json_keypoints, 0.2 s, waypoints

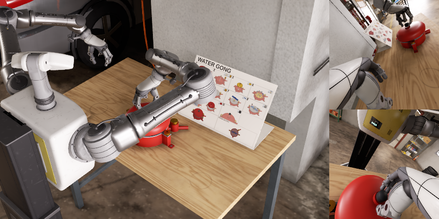R 512 -17 154, 1 0 -100, -84 54 -1, 39, tips 14 23 134, 26 78 136, 7 78 136, -11 43 71. L 608 402 177, 0 0 -100, -49 87 0, 49, tips 13 -18 134, 25 -84 135, 7 -83 135, -11 -43 71. Base. Camera -487 -1057 1273, 57 54 -62, 66 -75 -3
{"right": {"points": [510.6, -16.8, 274.0, 536.7, -32.5, 154.3, 487.1, -1.0, 153.7], "thumb": [14.0, 22.9, 134.0], "index": [25.7, 77.9, 135.7], "middle": [6.9, 77.8, 135.6], "ring": [-10.5, 43.2, 70.9]}, "left": {"points": [608.3, 402.2, 296.9, 591.5, 432.4, 176.9, 625.2, 372.1, 176.9], "thumb": [13.2, -18.0, 134.1], "index": [25.5, -83.5, 135.1], "middle": [6.9, -83.2, 135.1], "ring": [-10.8, -43.4, 71.1]}, "base": [0.0, 0.0, 0.000]}

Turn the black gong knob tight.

{"right": {"points": [510.6, -15.9, 274.1, 540.2, -19.1, 154.2, 481.5, -13.1, 154.1], "thumb": [13.7, 23.2, 134.0], "index": [25.6, 78.7, 135.6], "middle": [6.9, 77.9, 135.5], "ring": [-10.6, 43.2, 71.1]}, "left": {"points": [608.0, 402.0, 297.2, 591.1, 432.2, 177.2, 624.8, 371.9, 177.2], "thumb": [13.5, -17.8, 134.2], "index": [25.6, -83.6, 134.9], "middle": [6.9, -83.5, 135.3], "ring": [-10.8, -43.4, 71.2]}, "base": [-0.1, 0.0, 0.000]}
